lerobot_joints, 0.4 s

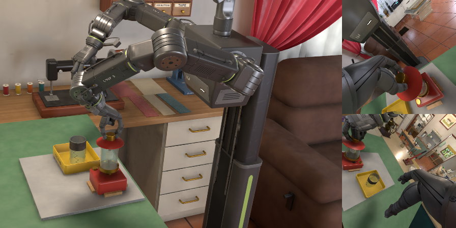R joints 115 67 -111 125 80 -54 32, 473 -204 1148, 0 1 -100, 87 50 0, 78, tips 13 -6 105, 20 85 105, 5 84 105, -8 34 55, -18 32 50. L joints 115 8 -145 77 163 -81 -143, 464 86 1064, 0 0 -100, 99 13 0, 24, tips 13 -20 104, 20 -57 105, 5 -57 105, -8 -36 47, -19 -35 43. Torso joints 829. Base. Camera 906 1367 1793, -41 -81 -42, -91 40 11
{"right_j1.pos": 115.2, "right_j2.pos": 67.5, "right_j3.pos": -111.3, "right_j4.pos": 124.9, "right_j5.pos": 80.0, "right_j6.pos": -53.6, "right_j7.pos": 32.5, "right_grip.pos": 97, "right_thumb_x.pos": 12.5, "right_thumb_y.pos": -6.1, "right_thumb_z.pos": 104.6, "right_index_x.pos": 20.3, "right_index_y.pos": 84.5, "right_index_z.pos": 105.3, "right_middle_x.pos": 5.4, "right_middle_y.pos": 84.3, "right_middle_z.pos": 105.1, "right_ring_x.pos": -8.3, "right_ring_y.pos": 33.9, "right_ring_z.pos": 55.3, "right_little_x.pos": -18.1, "right_little_y.pos": 32.3, "right_little_z.pos": 49.9, "left_j1.pos": 115.3, "left_j2.pos": 7.6, "left_j3.pos": -145.2, "left_j4.pos": 76.7, "left_j5.pos": 162.6, "left_j6.pos": -80.9, "left_j7.pos": -143.0, "left_grip.pos": 30, "left_thumb_x.pos": 13.0, "left_thumb_y.pos": -20.3, "left_thumb_z.pos": 104.4, "left_index_x.pos": 20.5, "left_index_y.pos": -56.8, "left_index_z.pos": 104.9, "left_middle_x.pos": 5.2, "left_middle_y.pos": -56.8, "left_middle_z.pos": 105.3, "left_ring_x.pos": -8.3, "left_ring_y.pos": -35.6, "left_ring_z.pos": 47.3, "left_little_x.pos": -18.6, "left_little_y.pos": -35.3, "left_little_z.pos": 43.2, "t1.pos": 828.9, "forward.pos": 0.0, "left.pos": 0.0, "turn_left.pos": 0.0}

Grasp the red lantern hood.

{"right_j1.pos": 115.1, "right_j2.pos": 67.5, "right_j3.pos": -111.3, "right_j4.pos": 124.8, "right_j5.pos": 80.0, "right_j6.pos": -53.5, "right_j7.pos": 32.4, "right_grip.pos": 97, "right_thumb_x.pos": 12.7, "right_thumb_y.pos": -5.6, "right_thumb_z.pos": 104.5, "right_index_x.pos": 20.3, "right_index_y.pos": 84.5, "right_index_z.pos": 105.3, "right_middle_x.pos": 5.4, "right_middle_y.pos": 84.5, "right_middle_z.pos": 105.0, "right_ring_x.pos": -8.4, "right_ring_y.pos": 33.8, "right_ring_z.pos": 54.8, "right_little_x.pos": -17.8, "right_little_y.pos": 32.4, "right_little_z.pos": 49.4, "left_j1.pos": 115.3, "left_j2.pos": 7.4, "left_j3.pos": -145.3, "left_j4.pos": 76.6, "left_j5.pos": 162.8, "left_j6.pos": -80.7, "left_j7.pos": -142.7, "left_grip.pos": 12, "left_thumb_x.pos": 11.9, "left_thumb_y.pos": -32.9, "left_thumb_z.pos": 100.9, "left_index_x.pos": 19.3, "left_index_y.pos": -51.5, "left_index_z.pos": 103.5, "left_middle_x.pos": 5.4, "left_middle_y.pos": -50.2, "left_middle_z.pos": 103.0, "left_ring_x.pos": -8.3, "left_ring_y.pos": -36.6, "left_ring_z.pos": 46.3, "left_little_x.pos": -18.6, "left_little_y.pos": -35.3, "left_little_z.pos": 42.2, "t1.pos": 829.0, "forward.pos": 0.2, "left.pos": 0.0, "turn_left.pos": 0.0}
